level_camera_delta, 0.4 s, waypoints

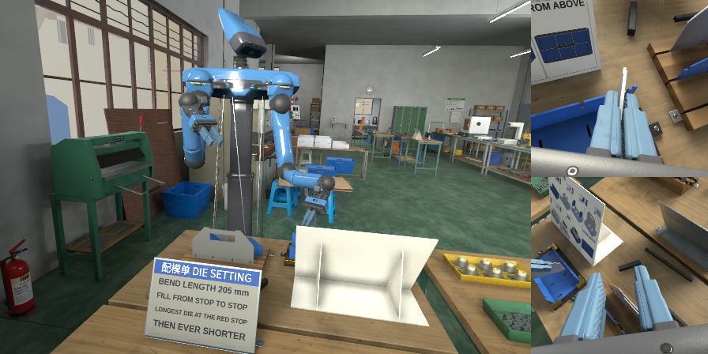R -185 127 1121, 56 63 -53, -69 0 -72, 32. L 187 462 1168, -44 66 -60, -81 0 59, 7. Base. Camera 1484, 1 22 97, 100 -4 0

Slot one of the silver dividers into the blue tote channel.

R500500500 L597503482499452499493 B500500500
